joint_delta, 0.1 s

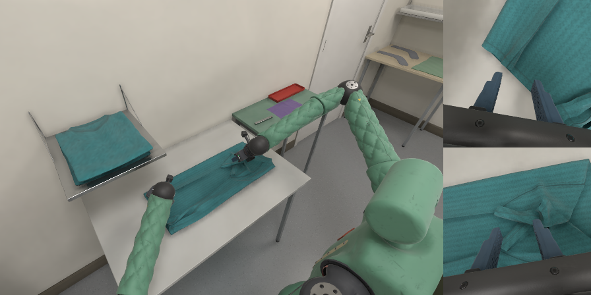R joints 114 38 -114 123 -118 71 -87, 743 -85 111, 60 -1 -80, -2 -100 0, 46. L joints 70 63 -64 115 62 -78 -20, 798 360 76, 52 -2 -85, -80 -35 -48, 44. Torso joints 462. Base. Camera 127 569 990, 56 -49 -67, -66 -75 0

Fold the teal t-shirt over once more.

R496456511460536505503503 L510504495509517480571501 T498 B500500500
